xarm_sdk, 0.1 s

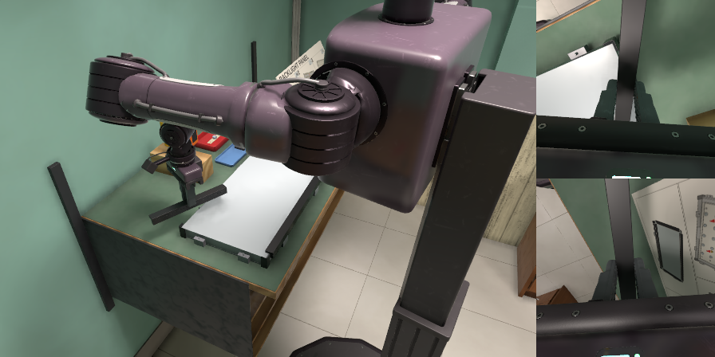R 369 -482 125, 1 0 -100, 99 -14 1, 21. L 508 84 95, 1 0 -100, 95 -31 1, 21. Base. Camera -133 623 755, 47 -66 -59, -82 -57 -1
right.set_servo_cartesian([368.5, -482.5, 125.3, 179.5, 0.0, 81.7])
right.set_gripper_position(162)
left.set_servo_cartesian([508.4, 84.1, 94.7, 179.7, 0.0, 71.7])
left.set_gripper_position(161)
base.move(0.0, 0.0, 0.0)

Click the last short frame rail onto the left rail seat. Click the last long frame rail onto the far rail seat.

right.set_servo_cartesian([376.9, -431.9, 128.3, 179.4, -0.3, 78.9])
right.set_gripper_position(0)
left.set_servo_cartesian([493.9, 88.0, 95.1, 179.8, 0.0, 64.5])
left.set_gripper_position(3)
base.move(0.2, 0.0, 0.0)
